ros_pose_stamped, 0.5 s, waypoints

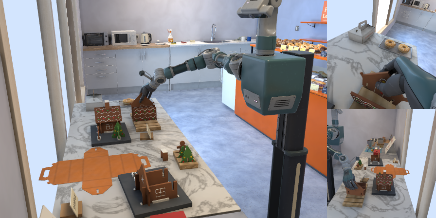R 455 -738 121, 44 1 -90, 6 -100 2, 1, tips 16 39 124, 22 56 126, 4 53 125, -13 50 122, -27 51 109. Base. Camera 691 1115 630, -19 -94 -29, -98 21 -2
pose: {position: {x: 0.4550, y: -0.7381, z: 0.1205}, orientation: {x: 0.974, y: 0.033, z: 0.226, w: 0.004}}
gripper: {position: 0.0007}
thumb: {thumb_x: 0.0161, thumb_y: 0.0389, thumb_z: 0.1240}
index: {index_x: 0.0216, index_y: 0.0559, index_z: 0.1258}
middle: {middle_x: 0.0036, middle_y: 0.0534, middle_z: 0.1248}
ring: {ring_x: -0.0127, ring_y: 0.0501, ring_z: 0.1221}
little: {little_x: -0.0272, little_y: 0.0511, little_z: 0.1091}
base: {forward: 0.0000, left: 0.0000, turn_left: 0.000}

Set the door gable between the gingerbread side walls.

pose: {position: {x: 0.4571, y: -0.7239, z: 0.1673}, orientation: {x: 0.973, y: 0.046, z: 0.227, w: 0.005}}
gripper: {position: 0.0000}
thumb: {thumb_x: 0.0159, thumb_y: 0.0549, thumb_z: 0.1180}
index: {index_x: 0.0205, index_y: 0.0458, index_z: 0.1217}
middle: {middle_x: 0.0040, middle_y: 0.0490, middle_z: 0.1226}
ring: {ring_x: -0.0122, ring_y: 0.0480, ring_z: 0.1208}
little: {little_x: -0.0271, little_y: 0.0510, little_z: 0.1090}
